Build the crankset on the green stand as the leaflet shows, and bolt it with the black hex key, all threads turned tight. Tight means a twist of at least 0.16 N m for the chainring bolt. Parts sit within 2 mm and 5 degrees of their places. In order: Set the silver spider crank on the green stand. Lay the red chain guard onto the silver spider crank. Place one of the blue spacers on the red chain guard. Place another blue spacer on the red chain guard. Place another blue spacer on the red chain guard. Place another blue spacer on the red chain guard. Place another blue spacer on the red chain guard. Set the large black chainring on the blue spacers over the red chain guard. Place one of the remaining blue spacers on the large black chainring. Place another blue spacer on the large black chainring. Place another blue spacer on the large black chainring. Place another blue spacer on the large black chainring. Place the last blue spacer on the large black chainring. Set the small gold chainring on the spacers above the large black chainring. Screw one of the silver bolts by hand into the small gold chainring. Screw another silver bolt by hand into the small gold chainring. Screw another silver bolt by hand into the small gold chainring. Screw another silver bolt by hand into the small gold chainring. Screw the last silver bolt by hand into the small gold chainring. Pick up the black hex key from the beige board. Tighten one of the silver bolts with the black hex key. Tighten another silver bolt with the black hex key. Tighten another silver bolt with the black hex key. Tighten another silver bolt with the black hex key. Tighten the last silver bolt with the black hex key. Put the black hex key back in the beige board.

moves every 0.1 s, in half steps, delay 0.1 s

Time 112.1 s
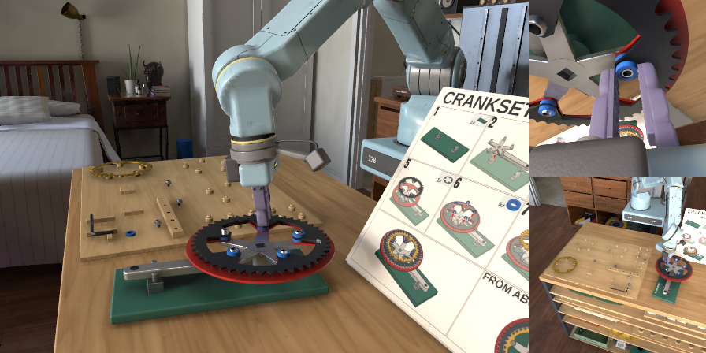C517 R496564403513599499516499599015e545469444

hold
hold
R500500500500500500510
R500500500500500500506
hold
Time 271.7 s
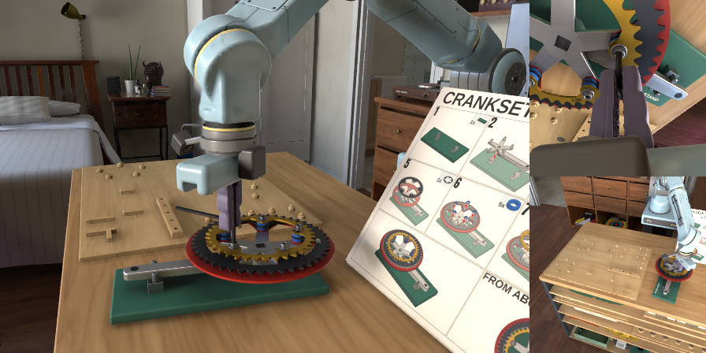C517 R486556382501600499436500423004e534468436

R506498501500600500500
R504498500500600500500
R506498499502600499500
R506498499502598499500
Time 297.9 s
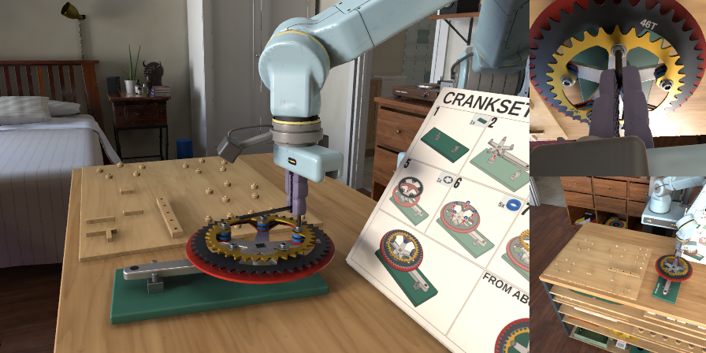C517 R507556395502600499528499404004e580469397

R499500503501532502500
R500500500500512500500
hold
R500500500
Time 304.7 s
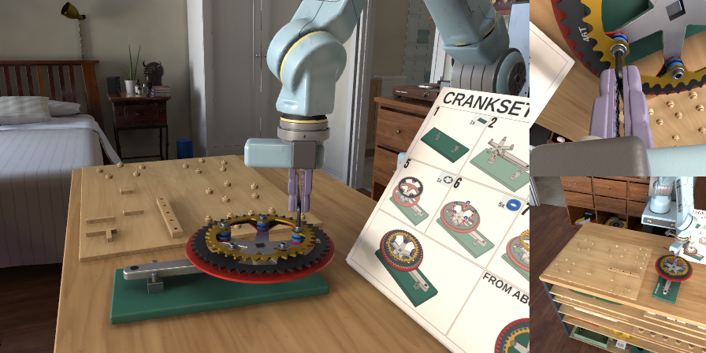C517 R509556396500600499402500521004e551447436

R503500498500598500500
R502500496500596500500
R502500496500598500500
R501500494502596499500
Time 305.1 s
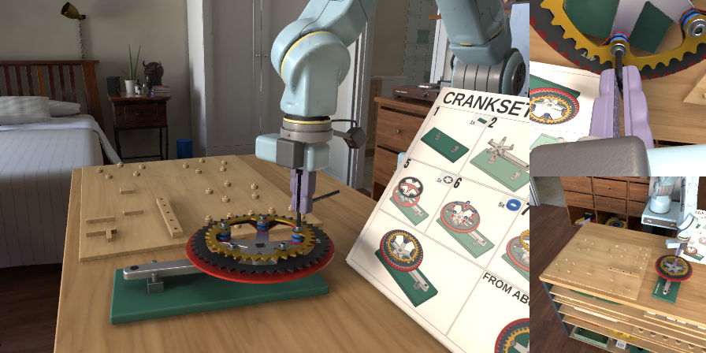C517 R510556395499600500450500587004e557447429

R501500494500598500500
R500500496500596500500
R500500496500598500500
R498500497501598497500
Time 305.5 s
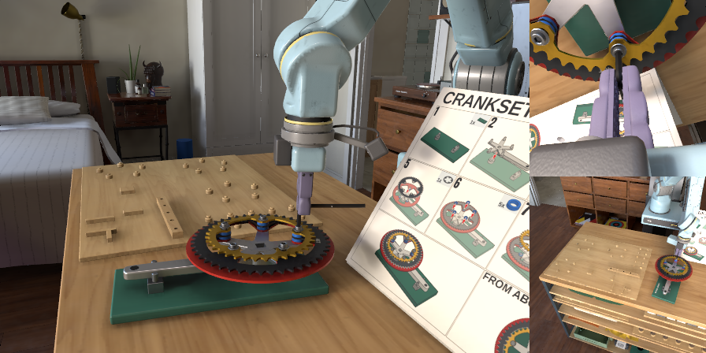C517 R510556394499600501512499599004e563449422

R498500497499598498500
R498500497500598500500
R496500498500598500500
R496500498500598500500
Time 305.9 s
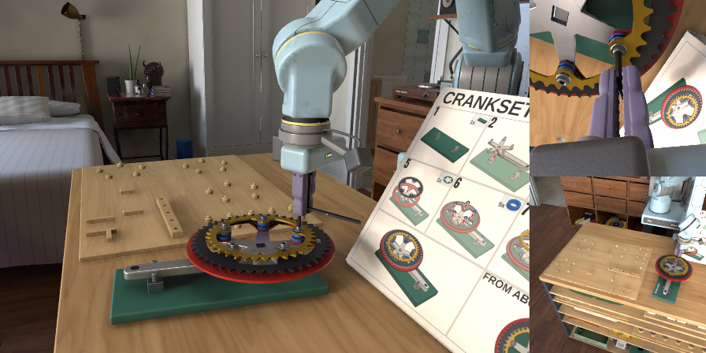C517 R509556393500600501575499566004e568453415

R494500499500598500500
R494500499500598500500e526528463
R496500500500598500500
R496500500500596500500
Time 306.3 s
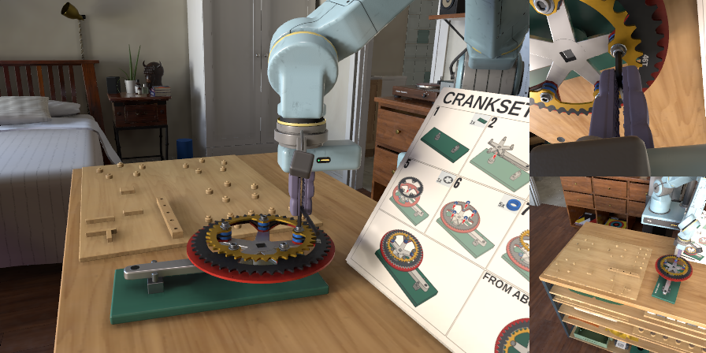C517 R508556393501600501600499498004e573458408

R495500503500598500500
R496500505499598503500
R496500505499596503500
R498500504500596500500
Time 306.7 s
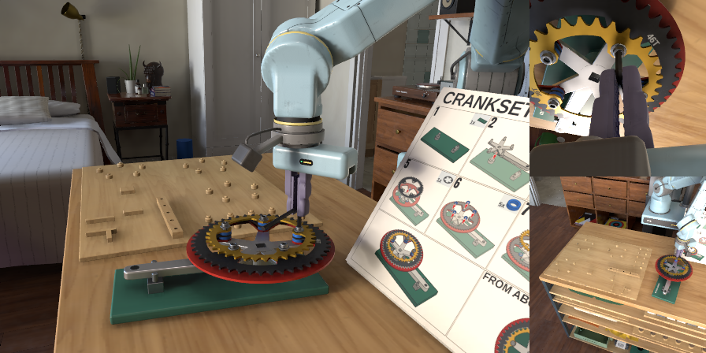C517 R507556394501600500573499431004e578464401

R498500504500594500500
R498500504501580502500
R499500503501562502500
R499500503500532500500
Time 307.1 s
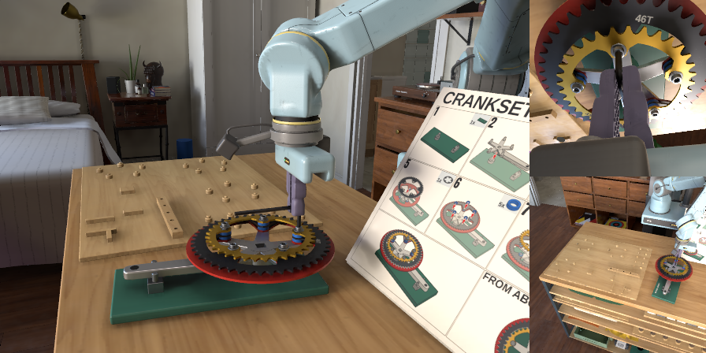C517 R507556395501600500521499402004e581471396

R500500500498510501500
R500500500
hold
R500498500
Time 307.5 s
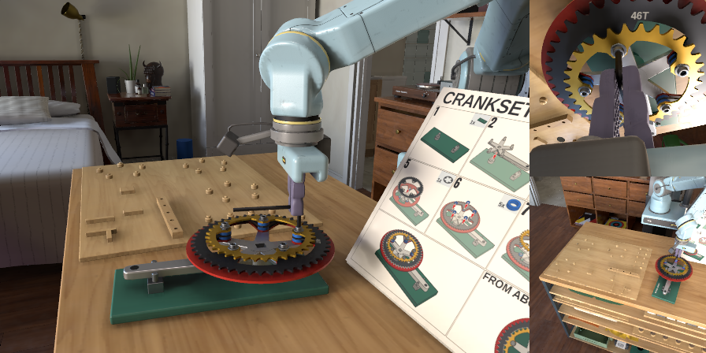C517 R507556395501600499516499401004e581471396

R500492500500494500500
R500484500500486500500
R499482498500468500500
R501488497500450500500
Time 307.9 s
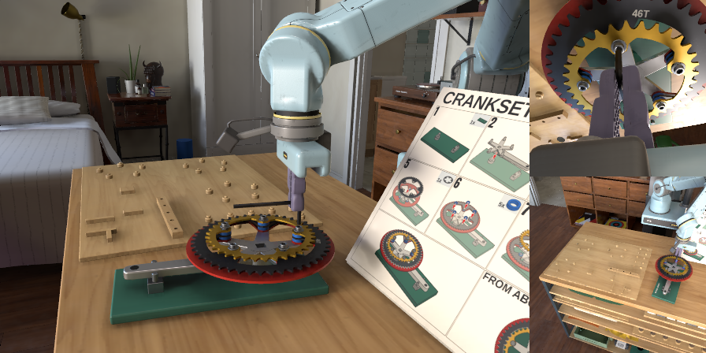C517 R507553394501600499529499404004e581468398

R501496497502428499500
R501498497502412499500
R501500494500404500500
R502500496500400500500
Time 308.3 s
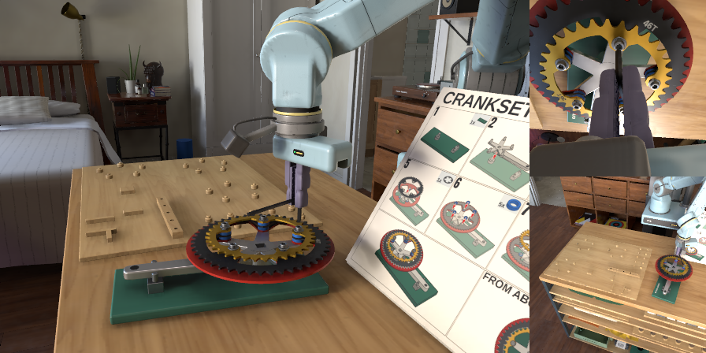C517 R507553394501600501579499439004e578461403

R505500497500402500500
R503498498500402500500
R503498498500404500500
R504500500500400500500
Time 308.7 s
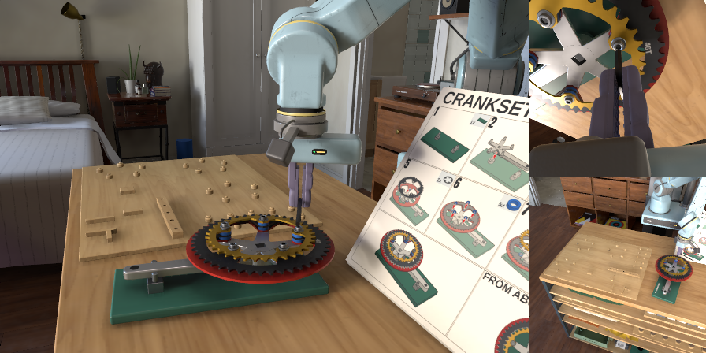C517 R508553393500600501600500508004e573455410

R506500499500400500500
R506500501502404499500
R504500502502404499500
R504500502500400500500
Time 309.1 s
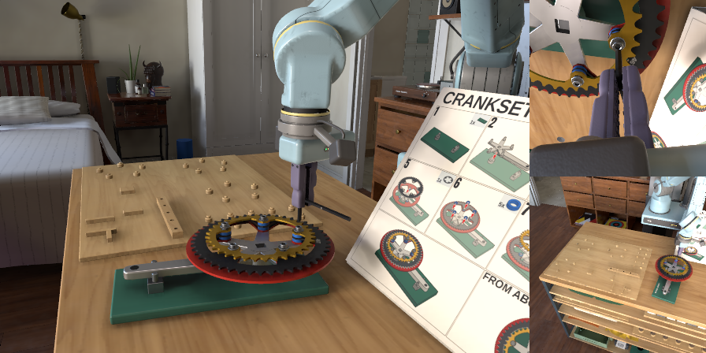C517 R509553393500600501561499579004e568450417

R505498504500402500500
R505498504500402500500
R502500503500402500500
R500500504500402500500
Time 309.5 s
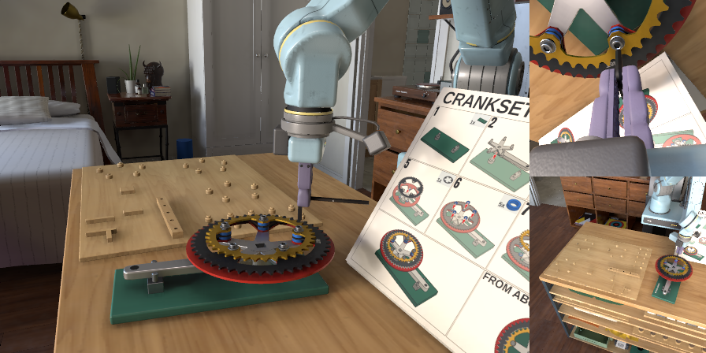C517 R510553394499600501500499600004e563447425

R500500504500404500500
R499500506500404500500
R499500506500402500500e477496528
R499500506500402500500
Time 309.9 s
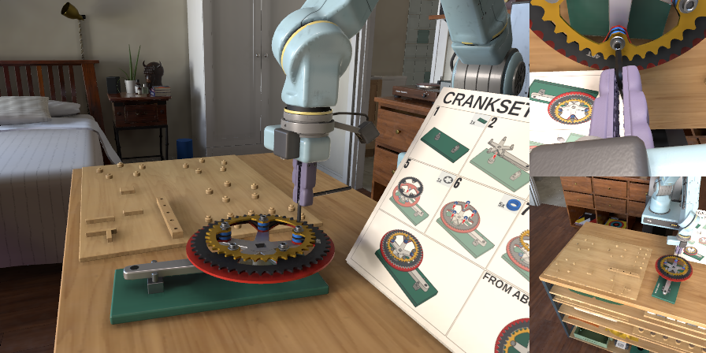C517 R510553395499600500433500574004e557446431

R498500504500402500500
R495498503500402500500
R495500503500402500500
R497500502500402500500
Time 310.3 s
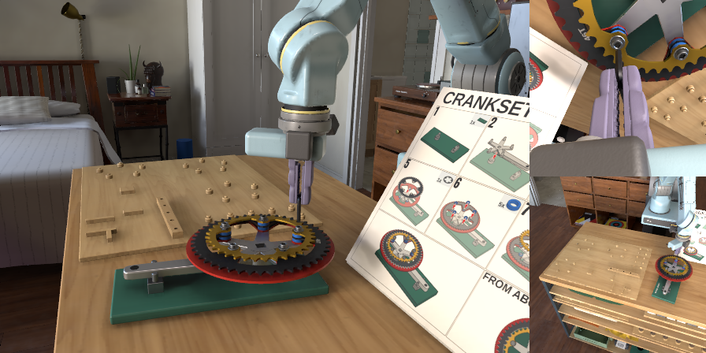C517 R509553396500600500400500499004e551446438

R496500500500404500500
R494500499499402498500
R494500499499400498500
R496500500500402500500
